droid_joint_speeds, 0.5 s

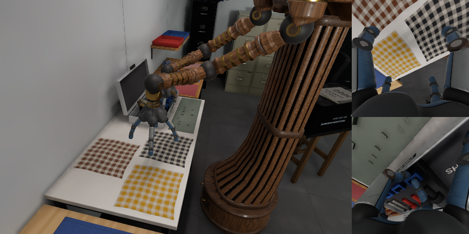R joints 40 50 -96 90 45 -95 65, 632 -167 885, -3 -19 -98, 98 -18 1, 11, tips 0 -14 177, 146 0 158, 0 17 179, -146 0 158. L joints -35 52 82 95 -53 -99 36, 670 386 1000, 0 0 -100, 0 -100 0, 195, tips 0 110 179, 110 0 179, 0 -110 179, -110 0 179. Torso joints 534. Base. Camera 577 1213 1640, -1 -85 -53, -100 -3 6

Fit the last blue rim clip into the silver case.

[0.01, 0.01, 0.01, 0.02, 0.00, -0.02, 0.00, 0.91, 0.000, -0.005, 0.001, 0.000, 0.000, 0.000, 0.000, 0.000, 0.000, 0.000, 0.000, 0.000, 0.00, 0.00, 0.00, 0.00, 0.00, 0.00, 0.00, 0.00, 0.000, 0.000, 0.000, 0.000, 0.000, 0.000, 0.000, 0.000, 0.000, 0.000, 0.000, 0.000, 0.000, 0.000, 0.000, 0.000]
